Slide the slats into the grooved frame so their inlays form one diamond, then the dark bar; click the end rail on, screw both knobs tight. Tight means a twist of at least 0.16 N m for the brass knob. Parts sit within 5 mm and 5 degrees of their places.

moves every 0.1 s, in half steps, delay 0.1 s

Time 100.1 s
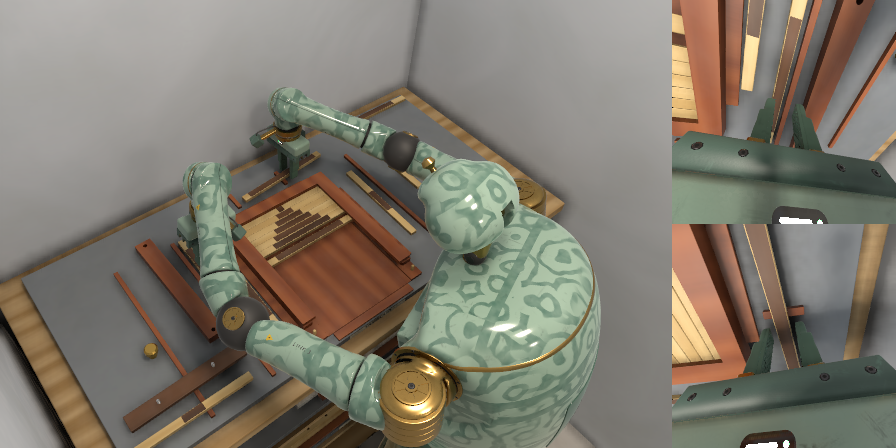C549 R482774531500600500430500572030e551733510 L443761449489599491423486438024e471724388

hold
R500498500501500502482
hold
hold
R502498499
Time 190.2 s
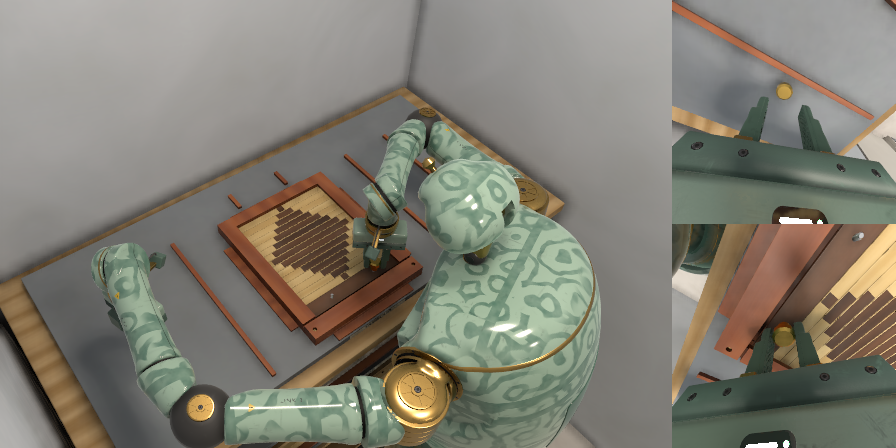C549 R535768454500600500400500503027e562723520 L421759400500600500580500441040e462713342

R502512499
hold
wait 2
R500504500
R501502502500506500500e502508499
R501500502501540502500e501494502
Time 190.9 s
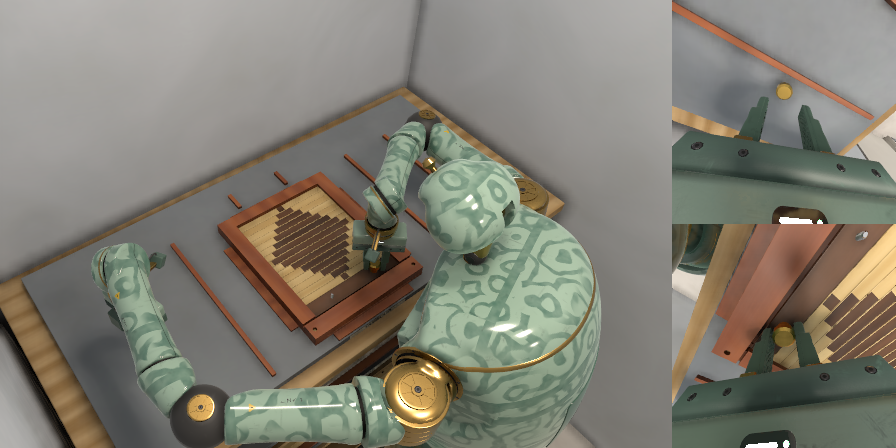C549 R535769453500600500400500503027e562725520 L421759400500600500580500441040e462713342

R501500502501576502500
R500500500500596500500
R500500500500600500500e503466503
R500500500500600500500
R501500502500600500500
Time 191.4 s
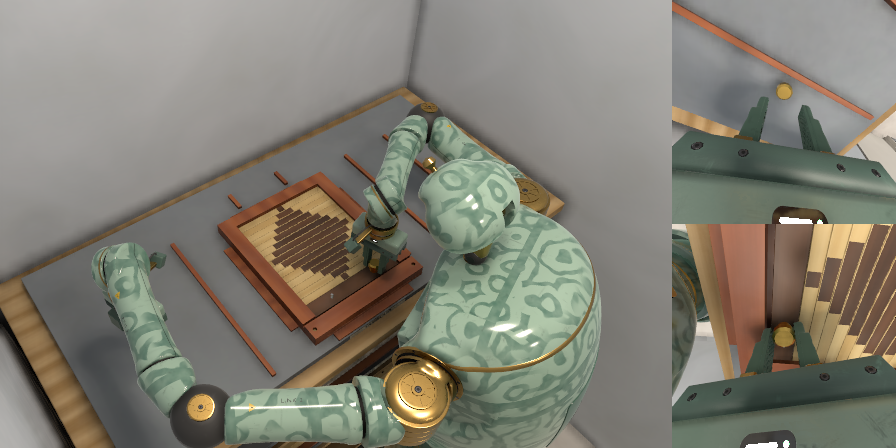C549 R535769454500600499421500562027e563719521 L421759400500600500580500441040e462713342

R501500502500600500500
R500500500500598500500e500470500
R502500499500598500500
R502500499500598500500
R502500499500598500500
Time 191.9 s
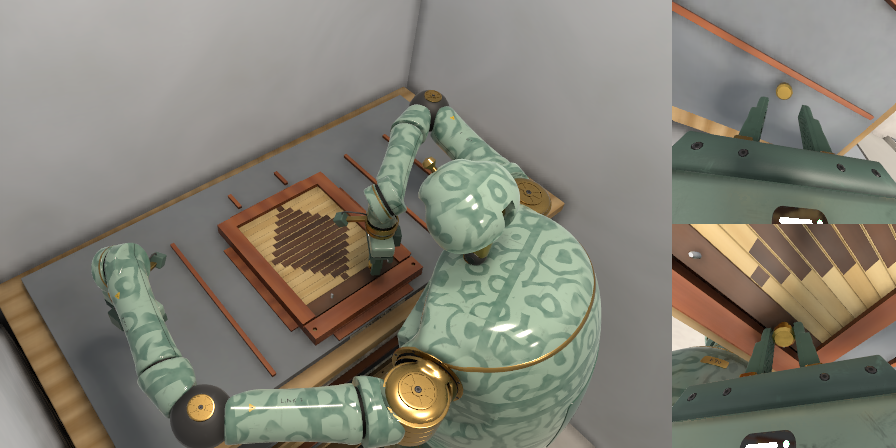C549 R535769454500600500501500600027e563710521 L421759400500600500580500441040e462713342

R502500499499592498500e502474496
R502500499499560498500
hold
R500500500500504500500
hold
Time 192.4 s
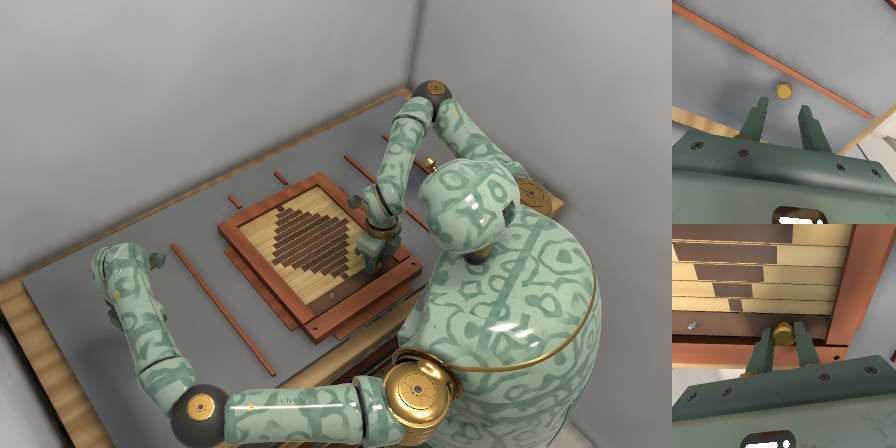C549 R535769454500600500559500580027e563704520 L421759400500600500580500441040e462713342

R500500500500498500510
R502500499500494500508
R503500500500482500500
R503500500500446500500
R500498500500408500500
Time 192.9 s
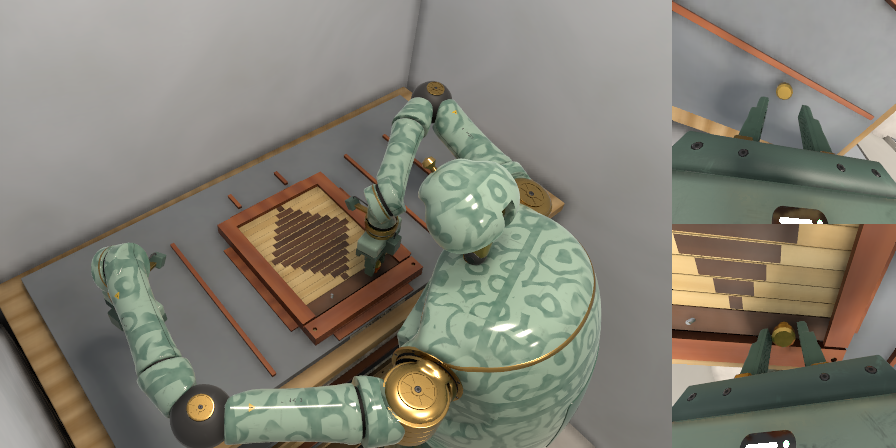C549 R535769454500600500551500586035e563704520 L421759400500600500580500441040e462713342

R500500500501390502500e498542504
R500500500501388502500
R503500500500388500500
R503500500500386500500e498542501
R500500500501386502500
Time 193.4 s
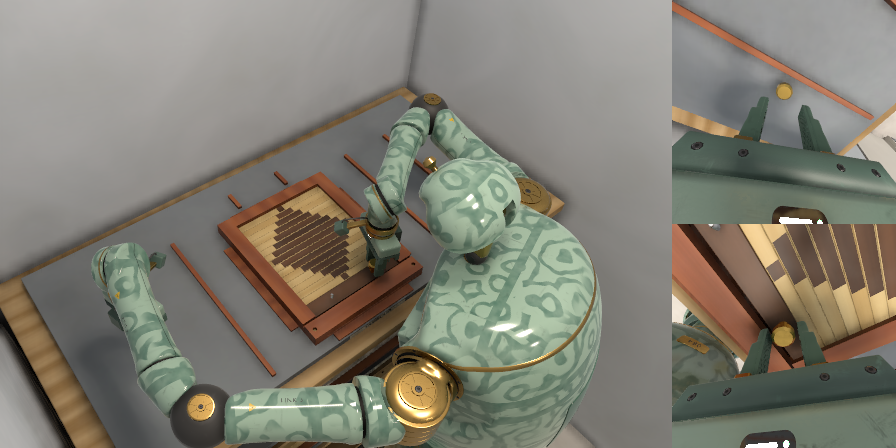C549 R535769454500600500464500593035e563713521 L421759400500600500580500441040e462713342

R500500500501386502500
R500498500501386502500e496540493
R502500499502388499500
R502500499502388499500
R502500499500388500500e498544491
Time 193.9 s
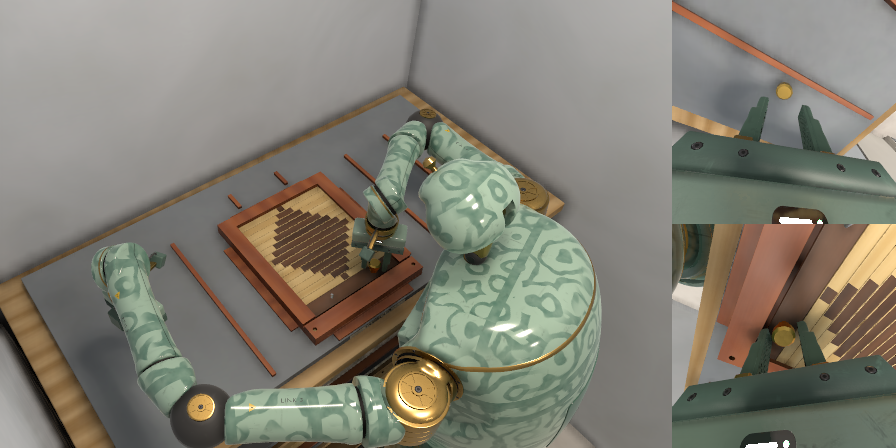C549 R535769454500600500400500506035e563724520 L421759400500600500580500441040e462713342

R500500500501386502500
R501500502501386502500
R502500499500386500500
R502500499500388500500e499518496
R500500500501388502500e500502500
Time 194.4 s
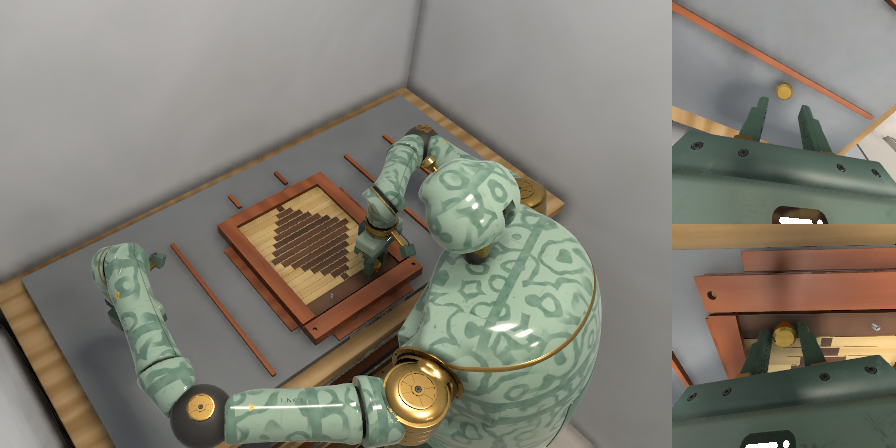C549 R535769454500600499445500416035e562734518 L421759400500600500580500441040e462713342

R501498502501388502500e500494503
R502498499500386500500e500500500
R502500499500386500500e500502500
R502500499500388500500e500500500
R503500500500388500500e500500497
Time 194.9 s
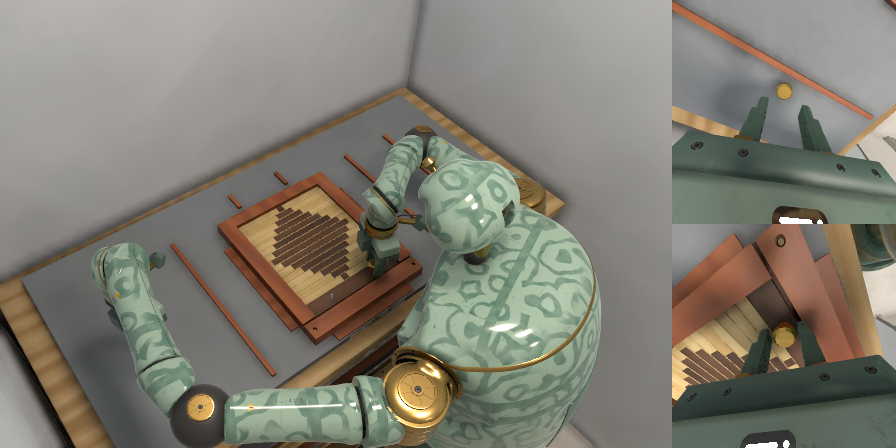C549 R535770454500600500544500410035e562735518 L421759400500600500580500441040e462713342

R500498500500386500500e502500499
R500498500500394500484e501496502
R500500500500438500500
R502500499500492500500
R502500499500550500500
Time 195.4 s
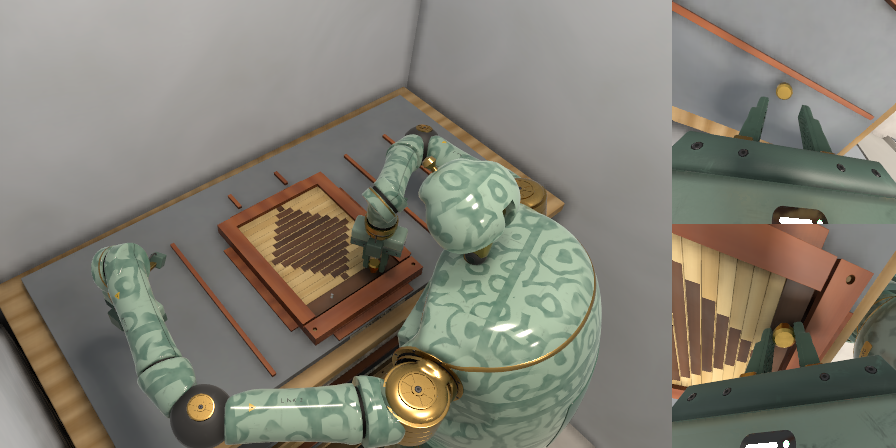C549 R535769454500600500595500468027e562734518 L421759400500600500580500441040e462713342

R502500499500592500500
R500500500500612500500
R500500500500614500500
R500500500500612500500
R500500500500612500500e502464506
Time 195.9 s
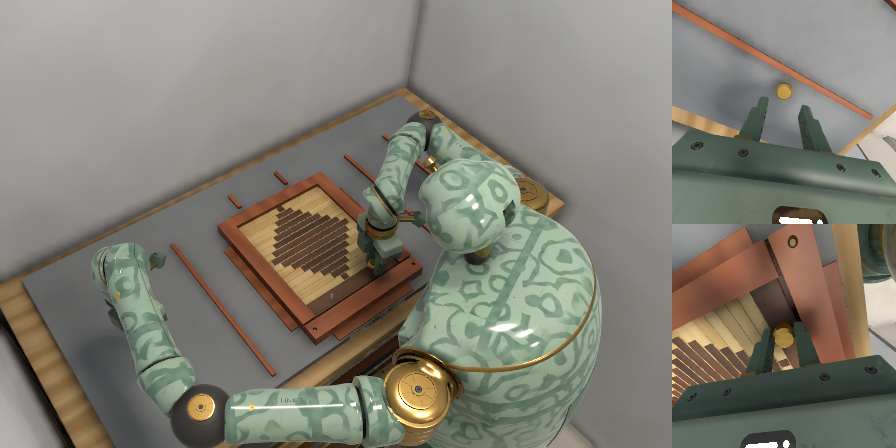C549 R535769454500600500546500411027e562725520 L421759400500600500580500441040e462713342

R501500502500614500500
R501500502500614500500
R500500500500614500500
R500498500500614500500e502464499
R500498500500614500500
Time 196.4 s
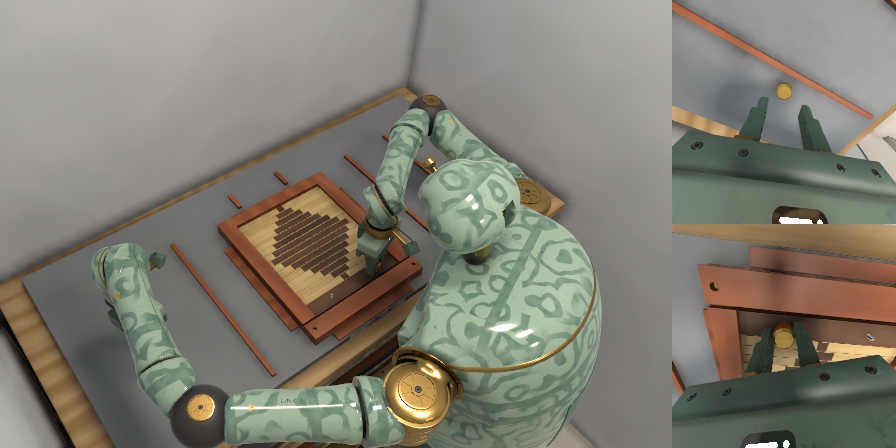C549 R535770454500600500447500415027e563714521 L421759400500600500580500441040e462713342

R502498499500612500500
R502498499500612500500
R503498500500614500500
R503498500500614500500
R503498500500612500500
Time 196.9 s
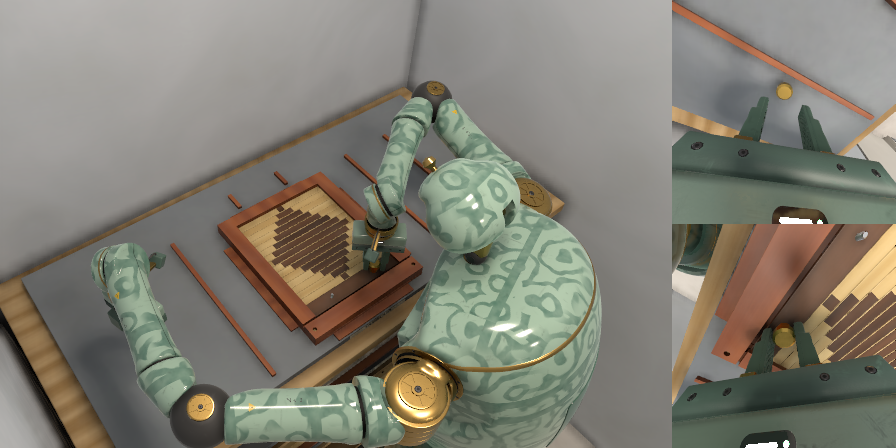C549 R535770454500600500401500514027e563704520 L421759400500600500580500441040e462713342

R503498500500612500500e500468490
R503498500499614498500
R503498500499614498500
R504498499499612498500
R504498499499612498500
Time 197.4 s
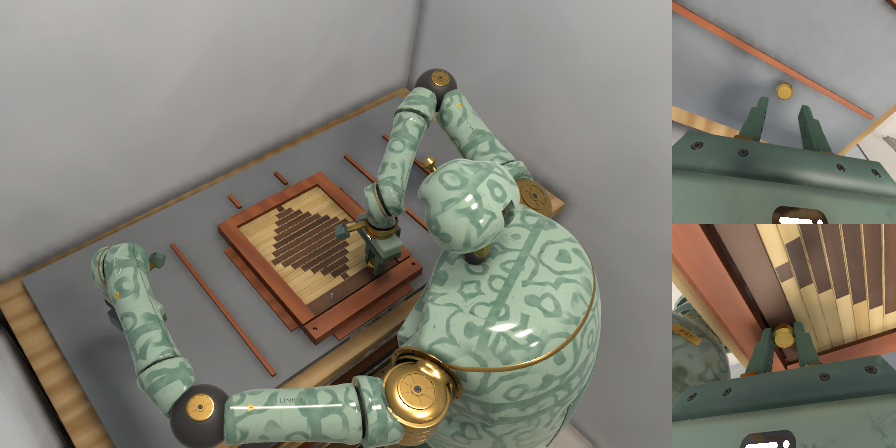C549 R535770454499600499462500592027e564694518 L421759400500600500580500441040e462713342

R504498499500614497500
R504498499500614497500
R503498500500606500500
R502498499500566500500
R502498499500524500500
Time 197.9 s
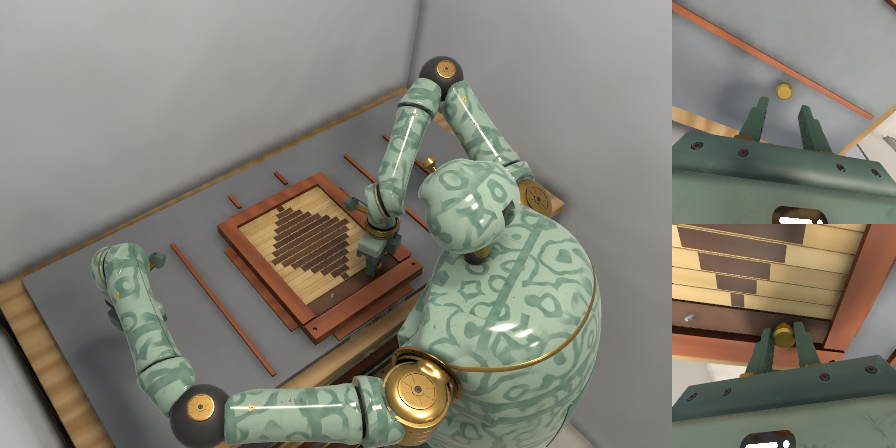C549 R535770454500600500556500583027e564683513 L421759400500600500580500441040e462713342

R502498499500504500500
hold
R501498502500498500510
R501498502500494500508
R503498500500482500500
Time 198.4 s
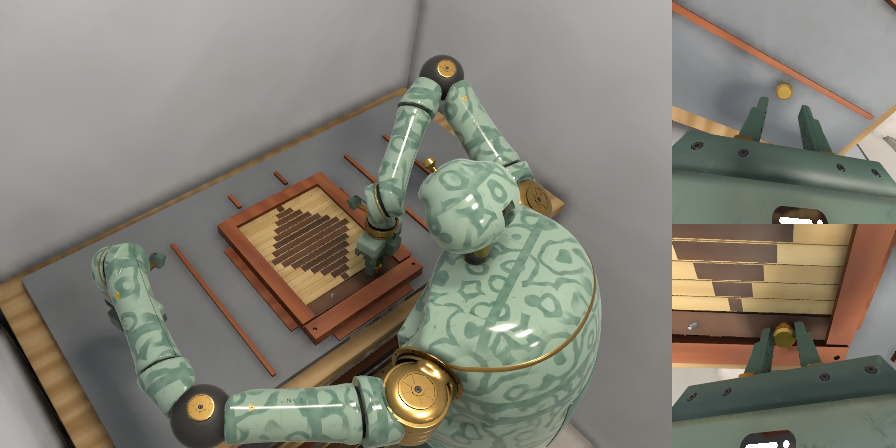C549 R535770454500600500559500581035e564682512 L421759400500600500580500441040e462713342

R502500499500448500500
R502500499500412500500e498538520
R500500500501394502500
R500500500501390502500
R500498500500390500500
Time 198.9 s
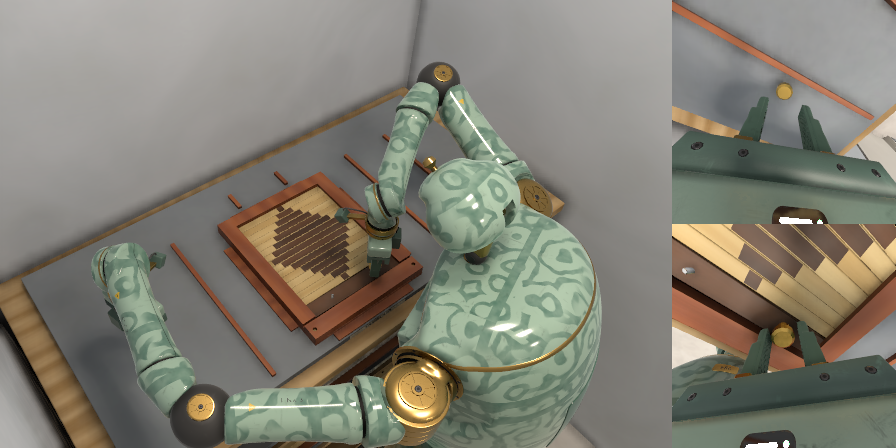C549 R535770454500600500497500600035e564689515 L421759400500600500580500441040e462713342

R502498499500390500500
R503500500500392500500
R501500502501392502500
R500500500501390502500
R502500499501390502500e498542510
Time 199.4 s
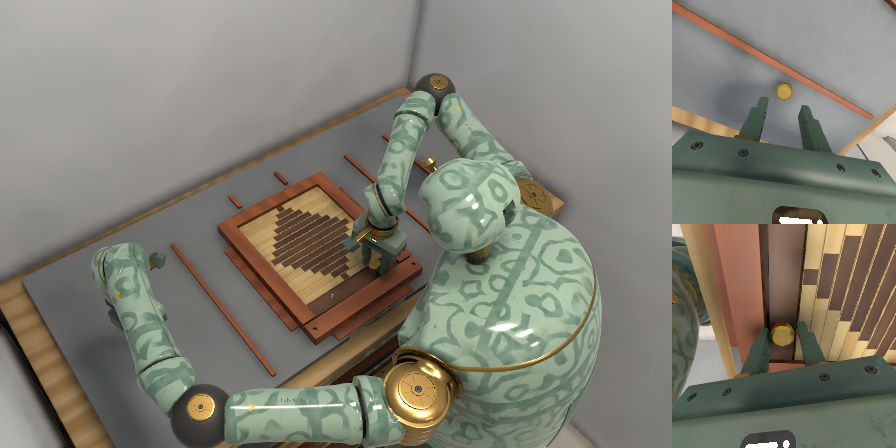C549 R535769454500600500414500551035e564698519 L421759400500600500580500441040e462713342

R502500499500390500500
R500500500500390500500
R500498500500390500500
R500498500501392502500
R500500500501392502500
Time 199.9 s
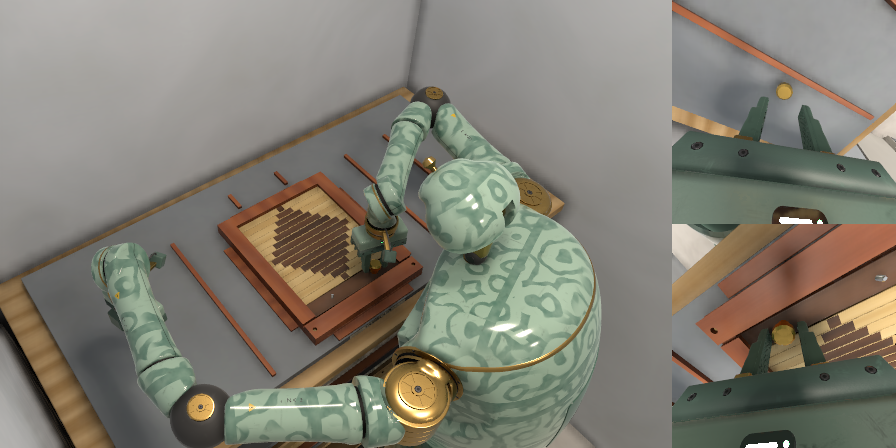C549 R535769454500600500411500454035e563708521 L421759400500600500580500441040e462713342

R502500499501390502500e498544504
R502500499500390500500
R503500500500390500500
R500500500501390502500
R500500500501392502500
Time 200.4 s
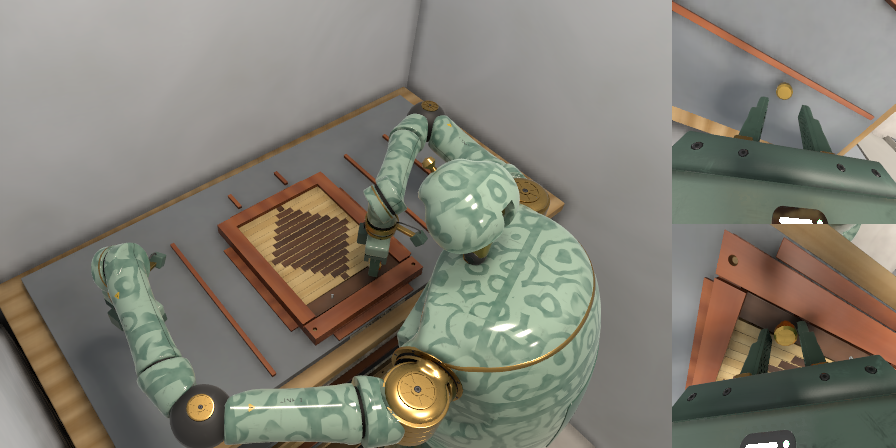C549 R535769454500600499482500402035e563719521 L421759400500600500580500441040e462713342

R502500499500390500500e498542494
R500498500500390500500
R500498500500392500500
R502500499501400502484
R502500499501442502500
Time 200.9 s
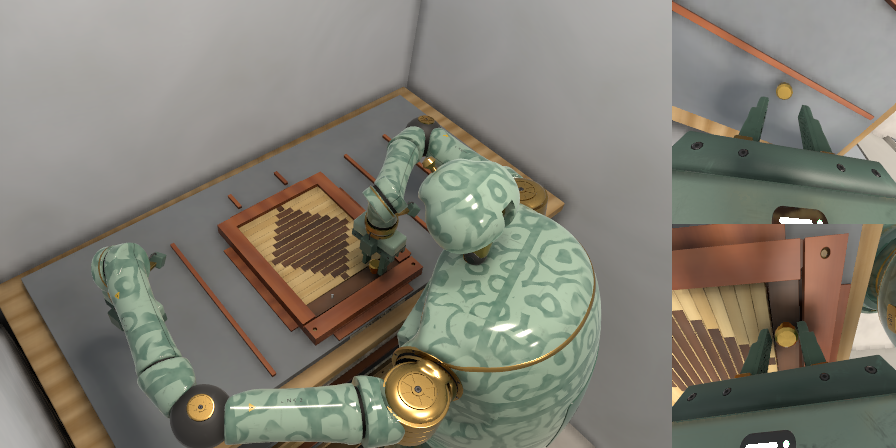C549 R535769454500600499579500439035e563729520 L421759400500600500580500441040e462713342

R503500500500492500500e500508497
R502500499500550500500e501488502
R500500500500592500500
R500500500500612500500
R500500500500614500500
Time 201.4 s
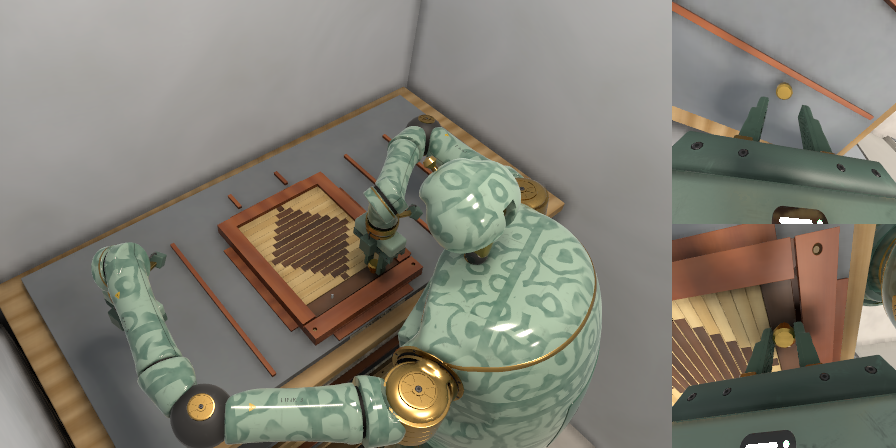C549 R535769454500600500559500419027e563728520 L421759400500600500580500441040e462713342

R500500500500612500500e501462507
R501498502499612498500
R501498502499614498500
R502498499500614500500
R502500499501614502500e501464502
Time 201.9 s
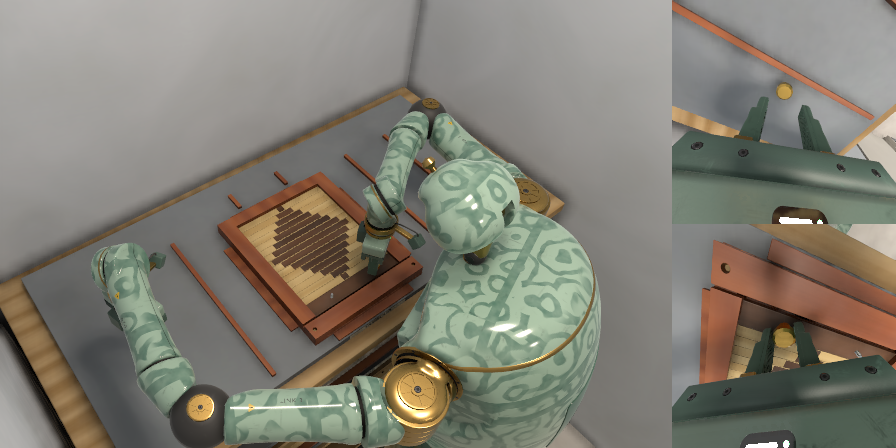C549 R535769454500600499460499408027e563717521 L421759400500600500580500441040e462713342

R500498500500614500500
R500498500500614500500
R501498502500612500500
R503498500500612500500
R503498500500614500500
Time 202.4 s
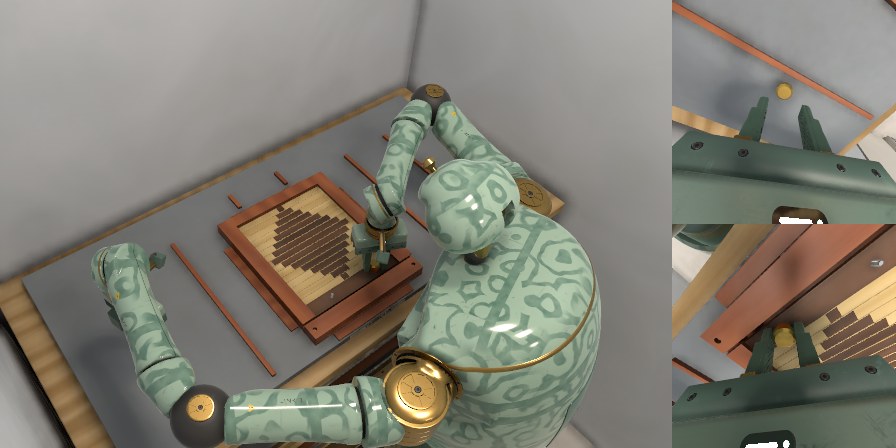C549 R535770454500600500401500488027e563706520 L421759400500600500580500441040e462713342

R503498500500614500500e502466493
R503498500500614500500
R503498500499612498500
R504498499499612498500
R504498499500614500500
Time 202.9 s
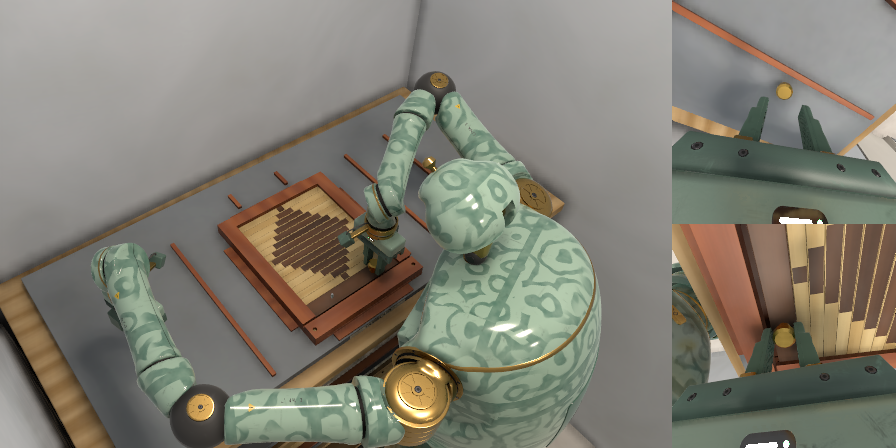C549 R534770454500600500440500580027e564697518 L421759400500600500580500441040e462713342

R504498499500614500500
R504498499499612498500
R503498500499612498500
R503498500499614498500e502468483
R504498499499606498500
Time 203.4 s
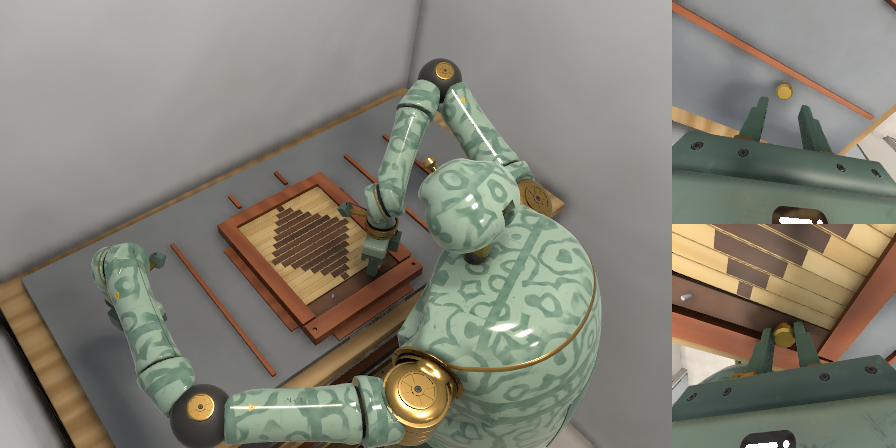C549 R535770454500600500538500592027e564686514 L421759400500600500580500441040e462713342

R502498499500566500500
R502498499500526500500
hold
hold
R503498500500492500510
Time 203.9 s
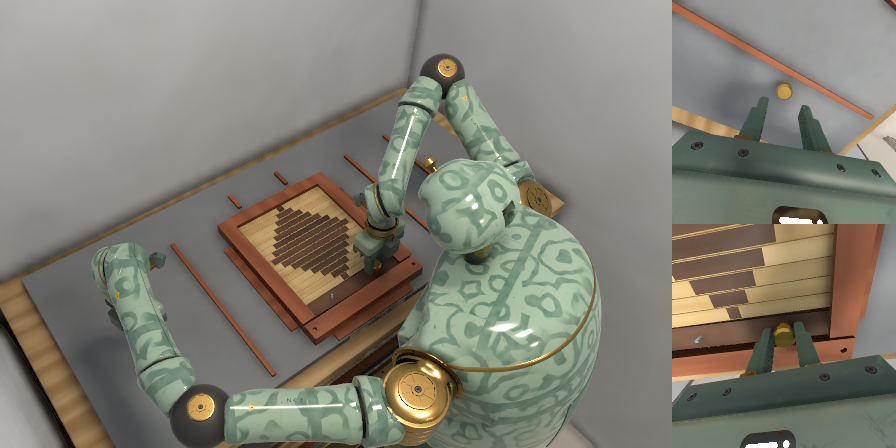C549 R535770454500600500572500569027e564681512 L421759400500600500580500441040e462713342

R503498500500480500508
R500498500500446500500
R500500500501410502500
R500500500501390502500
R503500500500386500500
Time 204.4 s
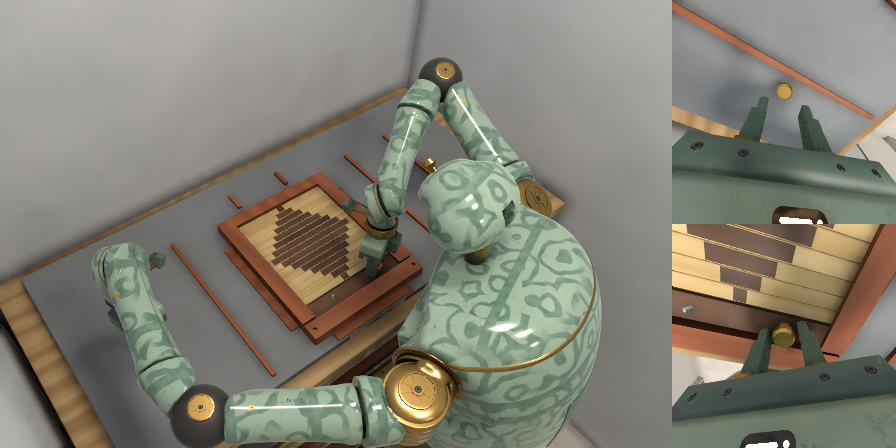C549 R535770454500600500531500595035e564685514 L421759400500600500580500441040e462713342

R503498500500386500500
R500498500500388500500
R500500500501388502500
R500500500501388502500
R500500500501386502500e499546514
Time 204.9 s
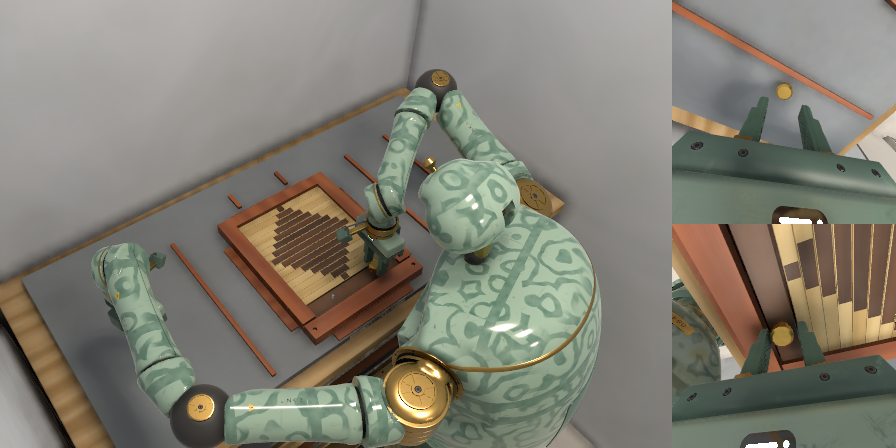C549 R535769454500600500434500575035e564695518 L421759400500600500580500441040e462713342

R500500500500386500500
R503500500500388500500
R503500500501386502500
R502500499501386502500
R500500500500386500500
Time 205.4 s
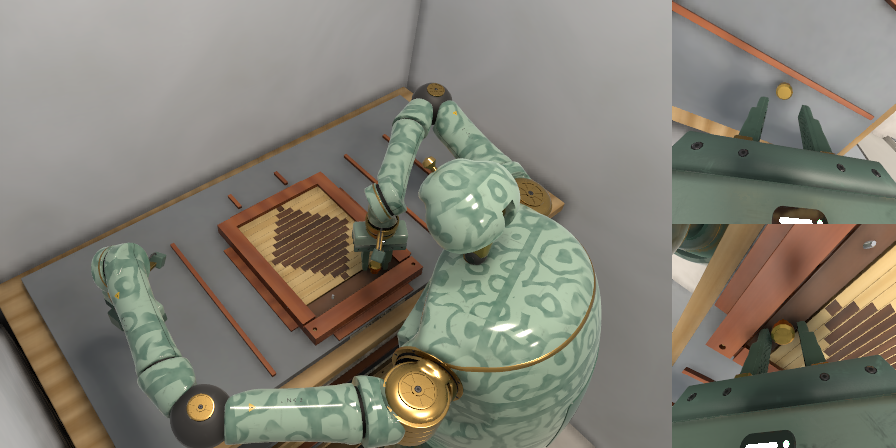C549 R535770454500600500402500480035e564706521 L421759400500600500580500441040e462713342

R500500500500388500500
R502500499501388502500
R502500499501386502500e497542500
R502498499501386502500
R501500502500388500500
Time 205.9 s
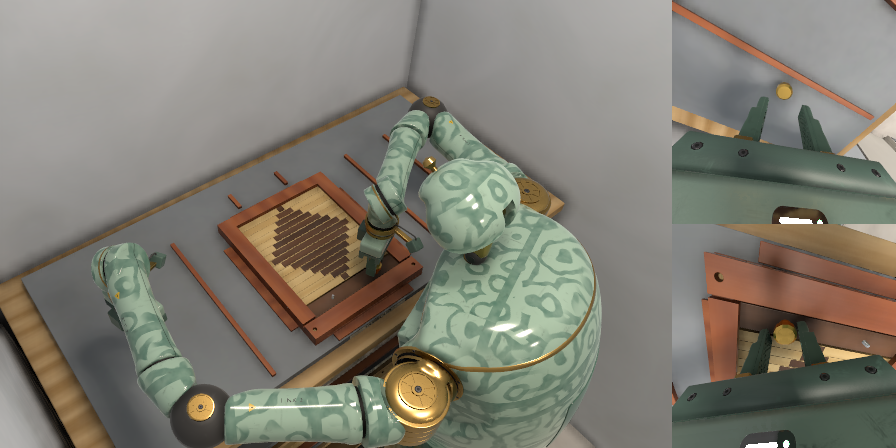C549 R535769454500600500468500405035e563716521 L421759400500600500580500441040e462713342

R501500502500388500500e498544494
R502500499500386500500
R502500499501386502500
R500500500501388502500
R500500500501396502484
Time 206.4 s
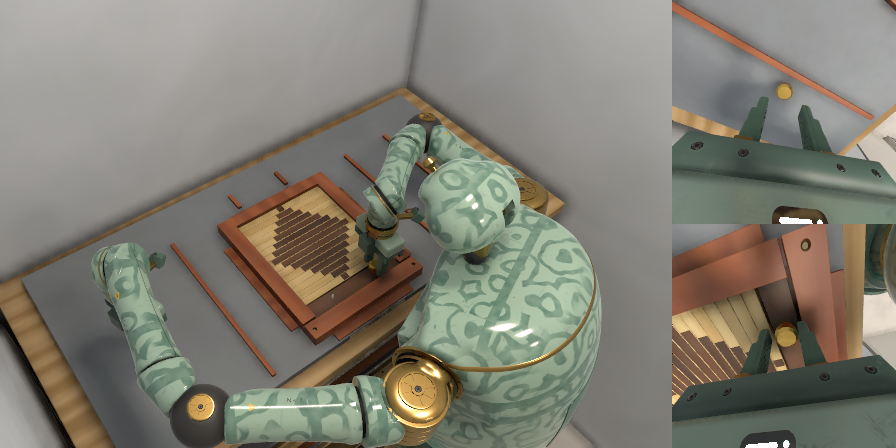C549 R535769454500600500565500424035e563727520 L421759400500600500580500441040e462713342

R502500499500438500500
R502498499500492500500e499508498
R502498499500550500500e500488503
R502498499500592500500
R500498500500612500500
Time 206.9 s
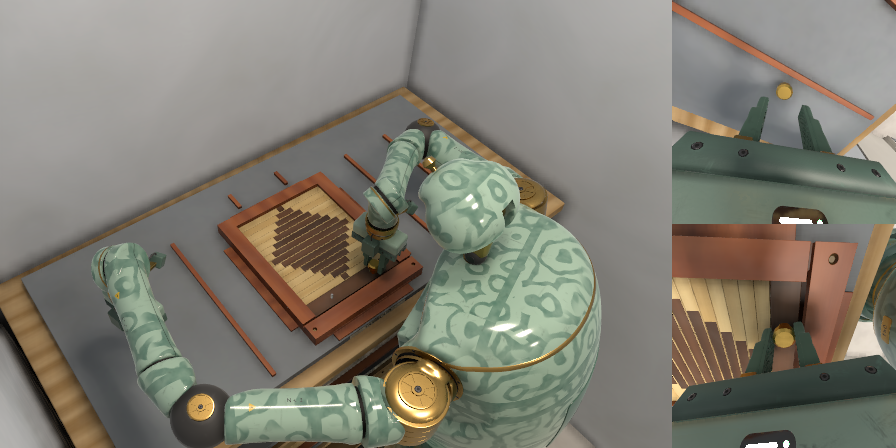C549 R535770454500600500575500434027e563730519 L421759400500600500580500441040e462713342

R500498500500614500490
R501498502500614500500e502462506
R503498500500614500500
R500498500500612500500
R500498500500612500500
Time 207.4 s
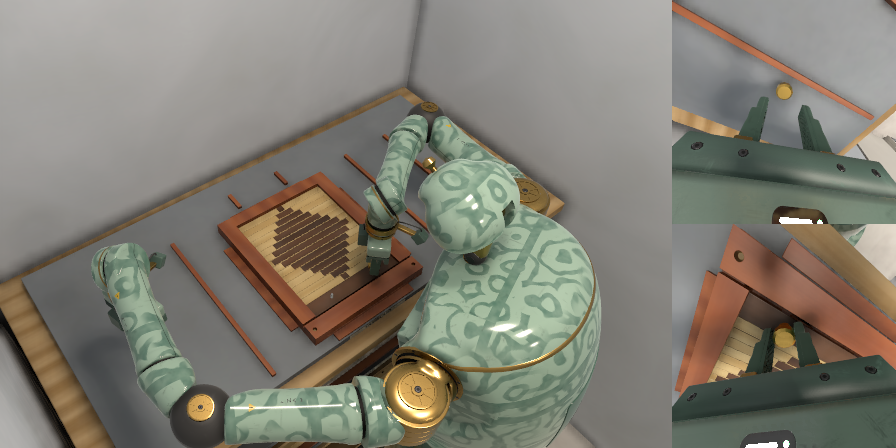C549 R535770454500600500480500402026e563719521 L421759400500600500580500441040e462713342

R500498500500614500500
R500498500498614501500
R501498502500614500500e504466499
R501498502500612500500
R501498502500614500500
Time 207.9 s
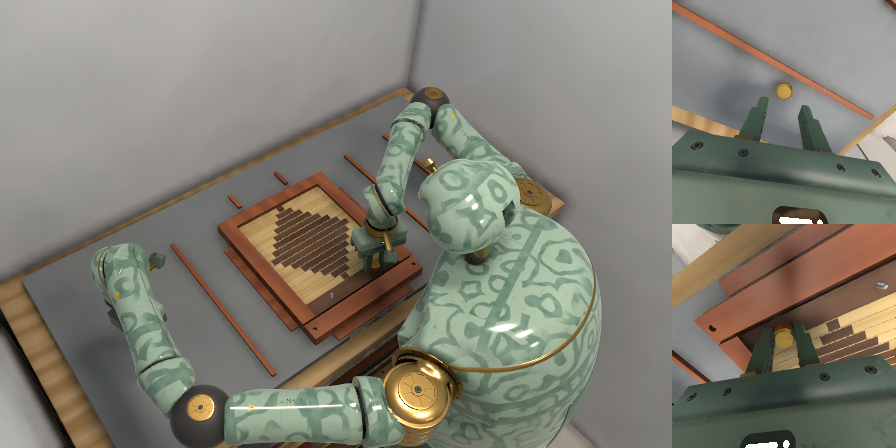C549 R535770454500600499405500468026e563709521 L421759400500600500580500441040e462713342

R503498500500614500500
R503498500500612500500
R504498502500612500500
R504498502500614500500
R506498501500614500500
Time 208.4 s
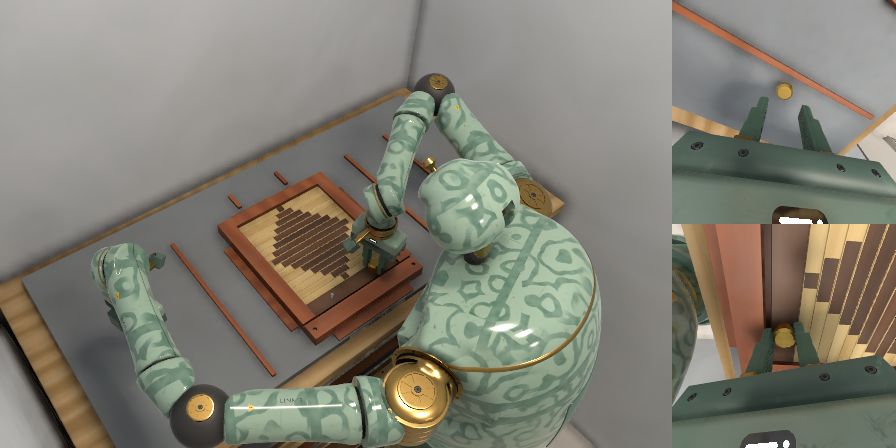C549 R534770454500600500424500566026e564698519 L421759400500600500580500441040e462713342

R506498501499612498500e503464487
R506498501499612498500
R504498499499614498500
R506498498499614498500
R506498498499612498500e502466483
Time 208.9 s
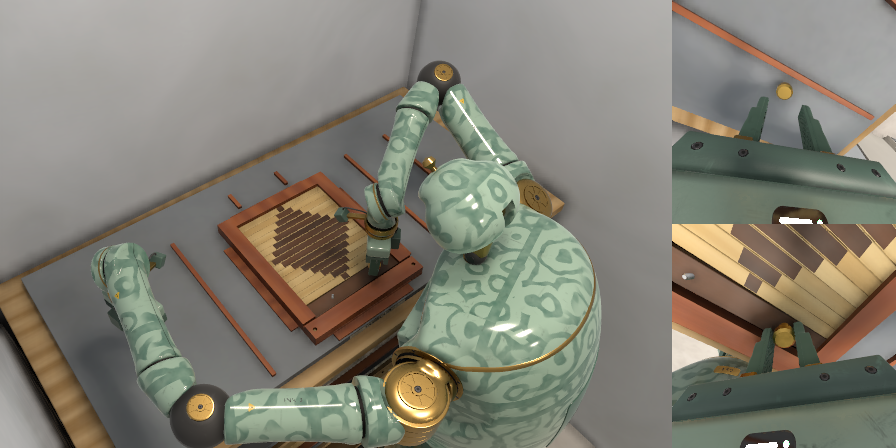C549 R535770454499600500519500598026e564688515 L421759400500600500580500441040e462713342

R504498499499604498500
R503498500499568498500
R503496500500526500500
hold
hold
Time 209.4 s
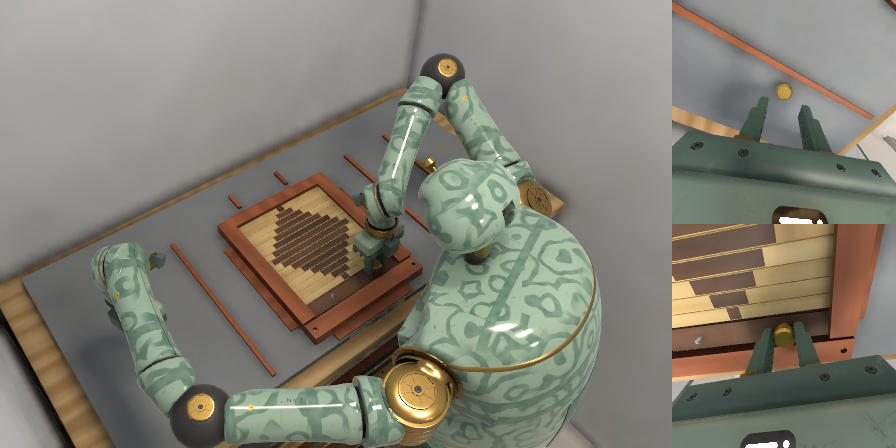C549 R535770454500600500572500569026e564681511 L421759400500600500580500441040e462713342

hold
R502498499
R502498499500496500510
R503498500500490500509
R501498502500466500500
R500500500500426500500
R500500500500398500500
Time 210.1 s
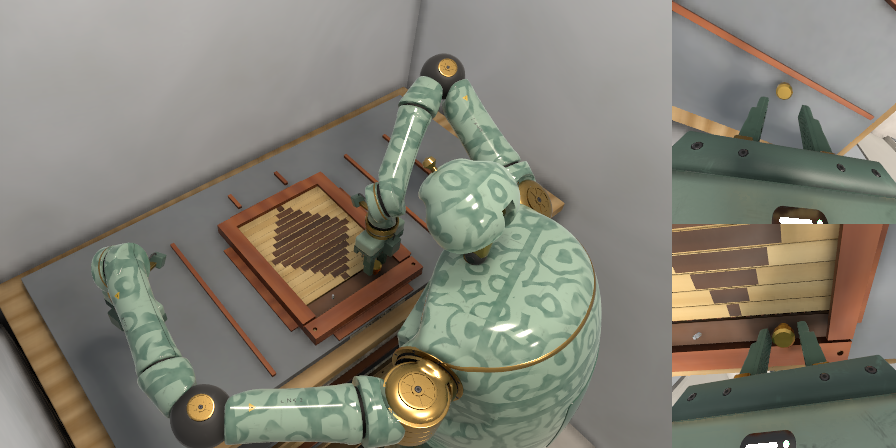C549 R535769454500600500564500577035e564682512 L421759400500600500580500441040e462713342

R502500499500388500500
R502498499500386500500
R502498499501386502500
R501500502500386503500
R501500502500388500500
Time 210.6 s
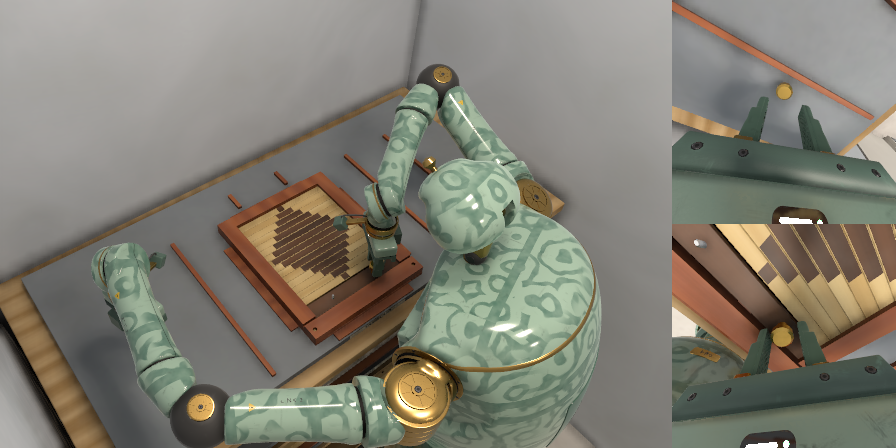C549 R535769454500600500469500595035e564691517 L421759400500600500580500441040e462713342

R500500500500388500500e497546513
R502500499501386502500
R502500499501386502500
R500498500501388502500
R500500500500388500500
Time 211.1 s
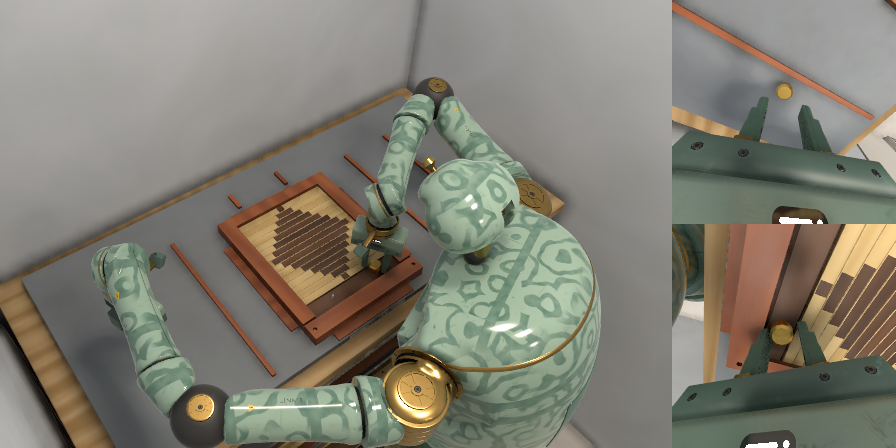C549 R535769454500600500402500522035e564702520 L421759400500600500580500441040e462713342

R501500502500388500500
R502500499501386502500
R502500499501386502500e496542501
R502500499501386502500
R500500500500388500500
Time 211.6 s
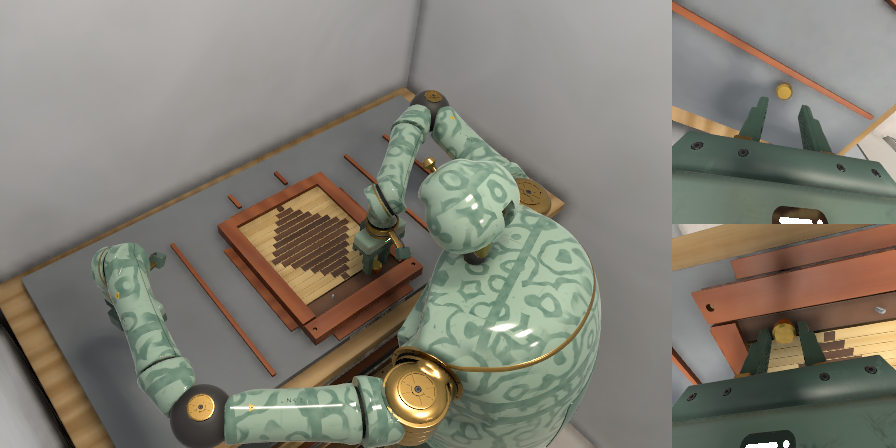C549 R535769454500600500432500426035e563712521 L421759400500600500580500441040e462713342

R501498502500388500500
R500498500501386502500e497542497
R502500499501386502500
R502500499501388502500
R503500500500388500500
